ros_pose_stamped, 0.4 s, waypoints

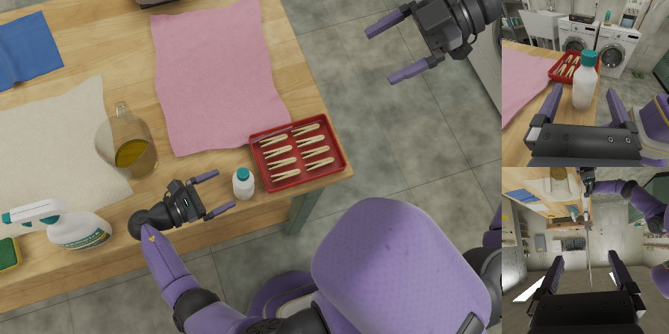R 373 -116 469, 1 87 -49, -100 -1 -4, 68. L 366 151 95, 17 -98 -12, -98 -17 0, 68. Camera 96 175 994, 31 -11 -94, -31 -95 0
right_pose: {position: {x: 0.3727, y: -0.1165, z: 0.4686}, orientation: {x: -0.622, y: 0.599, z: 0.347, w: 0.366}}
right_gripper: {position: 0.0680}
left_pose: {position: {x: 0.3656, y: 0.1506, z: 0.0952}, orientation: {x: 0.574, y: -0.482, z: 0.508, w: 0.425}}
left_gripper: {position: 0.0680}

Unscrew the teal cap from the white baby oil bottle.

right_pose: {position: {x: 0.3730, y: -0.1170, z: 0.4685}, orientation: {x: -0.622, y: 0.599, z: 0.347, w: 0.366}}
left_pose: {position: {x: 0.3736, y: 0.0996, z: 0.0701}, orientation: {x: 0.574, y: -0.482, z: 0.508, w: 0.425}}
